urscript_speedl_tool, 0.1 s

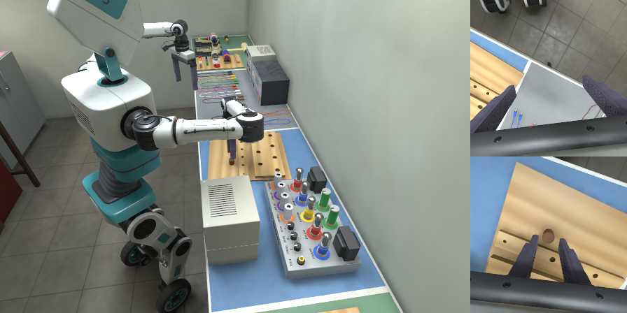R -27 844 1029, 0 100 0, -28 0 96, 39. L -249 634 1326, 0 100 0, -69 0 72, 128. Base. Camera 916, -1 64 77, 100 1 0

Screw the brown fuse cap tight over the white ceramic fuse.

speedl(in_tool([-0.004, 0.000, 0.028, 0.00, 0.00, 0.00]), a=5) # right
rq_move(177) # right
speedl(in_tool([0.000, 0.000, 0.000, 0.00, 0.00, 0.00]), a=5) # left
rq_move(0) # left
set_base([0.000, 0.000, 0.00])
